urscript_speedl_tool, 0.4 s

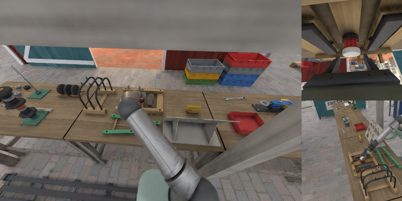R -95 686 745, 6 67 74, -100 -1 8, 72. Base. Camera 1599, 0 72 70, 100 0 0

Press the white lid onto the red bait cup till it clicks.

speedl(in_tool([0.021, 0.000, 0.020, 0.00, 0.00, 0.00]), a=5)
rq_move(87)
set_base([0.000, 0.000, 0.000])
